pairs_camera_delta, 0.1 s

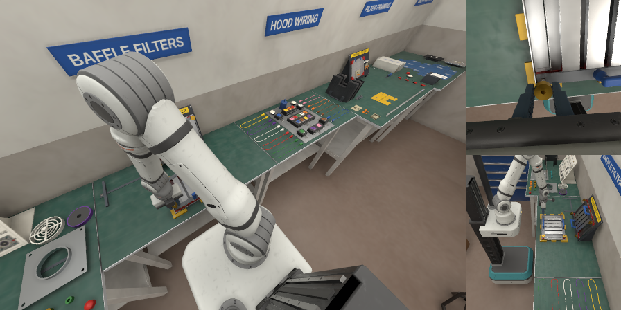R -269 230 714, 1 64 77, 85 -41 33, 26. Base. Camera 769, 0 -64 -77

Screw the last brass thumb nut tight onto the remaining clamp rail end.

position x=-1 y=+5 z=+8 rotation rx=+0.1 ry=-0.1 rz=+0.1 grip=-6
